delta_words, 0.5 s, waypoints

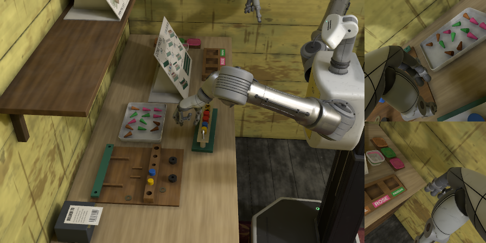R 343 857 1953, 0 100 0, -31 0 95, 104, tips 9 -10 133, 25 112 135, 7 113 135, -11 113 131. L 21 1063 1367, 0 100 1, 100 0 -7, 40, tips 14 -23 134, 25 -79 136, 7 -79 135, -11 -43 71. Base. Camera 1189, 0 61 79, 100 0 0

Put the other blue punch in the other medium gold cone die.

R right 0 tipaway 0 L left 106 down 4 near 157 ccw 1 close 1t500500500i500500500m500501500r500500500 B500500500
